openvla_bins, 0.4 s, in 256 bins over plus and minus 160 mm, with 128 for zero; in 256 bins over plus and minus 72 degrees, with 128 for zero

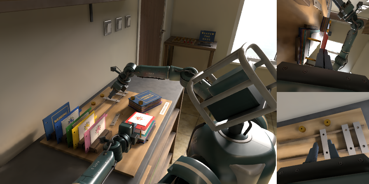R -152 17 1173, -53 64 56, 36 -42 83, 30. L -19 150 879, 32 -27 91, 11 -94 -32, 1. Base. Camera 625, 4 -88 -47

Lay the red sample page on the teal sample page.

128 128 128 128 128 128 69 128 131 130 128 128 128 1 128 128 128
